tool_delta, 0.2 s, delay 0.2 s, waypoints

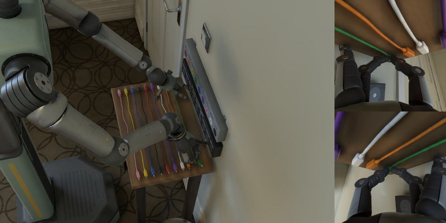R 183 1533 836, 51 82 -26, 45 0 89, 2, tips 0 -11 142, 23 96 135, 0 8 144, -23 90 139. L 84 1531 1237, 33 82 47, -82 0 57, 1, tips 0 9 142, 23 -92 138, 0 -10 144, -23 -97 134. Base. Camera 1551, 3 82 58, 100 -4 0

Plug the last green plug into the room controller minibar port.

R504505499500500500499t500505499i500491506m500490496r500498501 L504495499500500500499t500495498i500502501m500512495r500508506 B500500500
